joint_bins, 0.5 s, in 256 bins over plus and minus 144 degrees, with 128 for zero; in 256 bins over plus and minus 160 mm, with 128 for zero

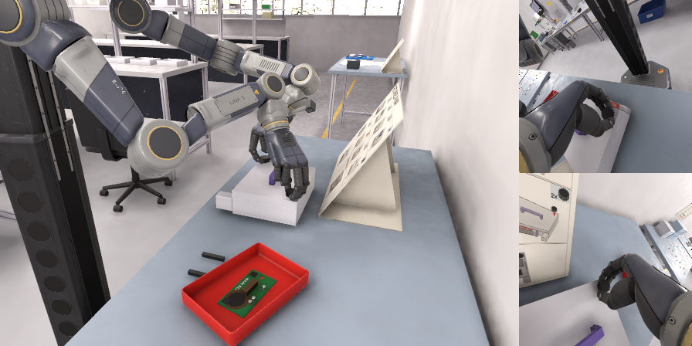R joints -1 44 -51 70 -4 -110 102, 533 -89 83, 0 0 -100, 46 -89 0, 18, tips 14 31 124, 24 63 125, 6 65 125, -10 43 56, -22 42 51. L joints 24 66 -84 57 100 -97 -114, 461 110 84, 0 0 -100, 84 54 0, 18, tips 16 -30 124, 24 -63 125, 6 -64 125, -10 -43 56, -22 -42 51. Torso joints 681. Base. Camera 504 -795 447, -6 91 -42, 100 7 1

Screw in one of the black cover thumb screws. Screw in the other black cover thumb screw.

142 123 118 141 129 142 105 73 127 114 132 129 135 130 128 135 130 128 127 132 128 127 132 140 124 128 140 125 141 152 68 128 141 131 129 121 130 128 122 130 128 129 132 128 129 132 127 128 128 128
